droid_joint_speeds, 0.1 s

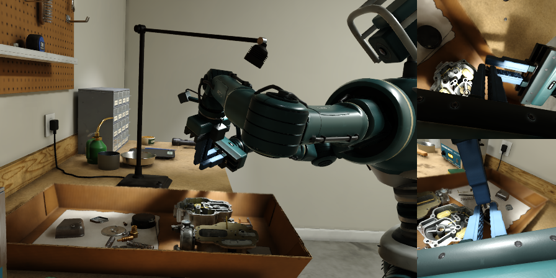R joints 59 -9 -72 75 -101 26 -51, 416 325 155, 6 98 -21, 91 3 42, 12. L joints 59 91 -46 126 93 -72 -145, 404 339 180, 42 -21 -88, -7 -98 20, 6. Torso joints 428. Camera -231 1007 368, 67 -73 -16, -73 -68 6

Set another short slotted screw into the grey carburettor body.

[-0.02, 0.53, 0.04, 0.69, -0.18, 0.10, 0.35, 0.89, 0.08, -0.05, 0.09, -0.05, 0.10, -0.30, -0.02, 0.96, 0.000]
